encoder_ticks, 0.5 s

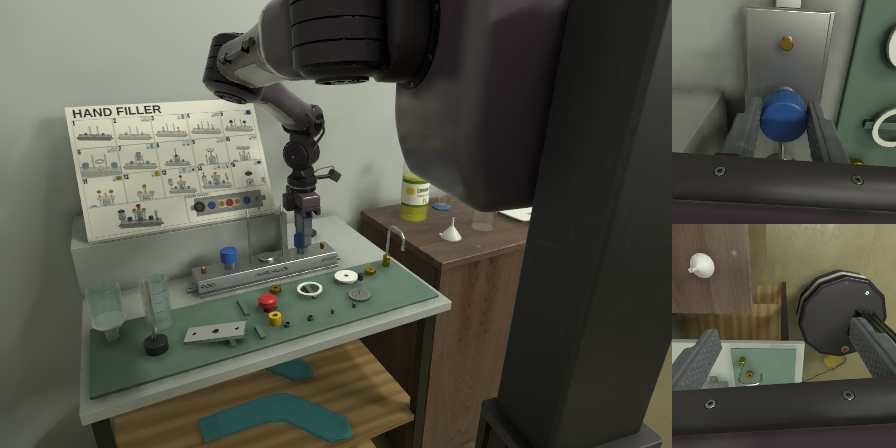R joints 152 58 -147 115 -78 26 -151, 420 -332 362, -1 0 -100, -96 -26 1, 110. L joints 80 18 -110 59 -65 3 50, 571 149 80, 0 0 -100, -99 -12 0, 37. Torso joints 841. Camera -404 382 531, 88 -28 -39, -31 -95 1
3782,2706,377,3358,1155,2345,332,110,2959,2258,794,2717,1309,2087,2616,37,841

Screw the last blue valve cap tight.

3780,2706,377,3357,1157,2344,332,110,3028,2239,645,2766,1400,2176,2073,47,842
